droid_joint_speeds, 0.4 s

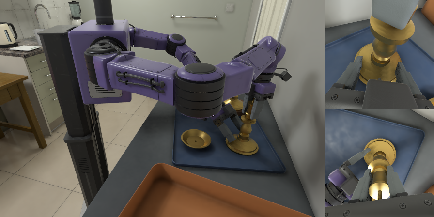R joints 92 51 91 93 -51 -113 -112, 541 -251 1002, 0 0 -100, 19 -98 0, 31. L joints 83 -1 68 77 31 26 -126, 527 -228 890, 42 -70 -58, -85 -52 0, 72. Torso joints 771. Base. Camera 158 -784 1351, 12 86 -50, 99 -13 1

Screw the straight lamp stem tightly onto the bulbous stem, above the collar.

[0.25, -0.02, -0.32, -0.01, 0.06, 0.19, 1.87, 0.77, 0.01, 0.00, 0.00, 0.00, 0.01, 0.00, 0.00, 0.23, -0.003, 0.000, 0.000, 0.000]
